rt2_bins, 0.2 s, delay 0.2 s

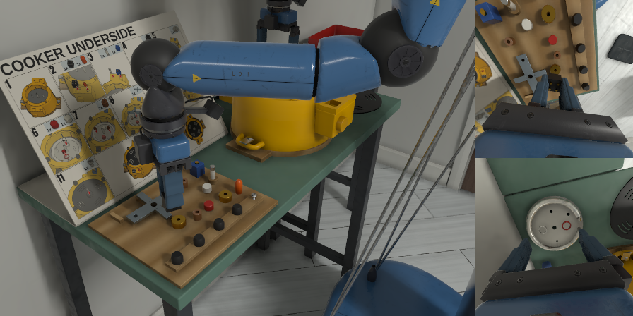R 550 -335 74, 0 0 -100, -98 21 0, 94. L 453 358 67, 0 0 -100, -77 63 0, 25. Base. Camera 88 840 520, 38 -75 -54, -89 -45 0

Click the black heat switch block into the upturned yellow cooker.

0 128 128 128 128 128 128 0 114 96 138 127 128 103 255 128 128 128
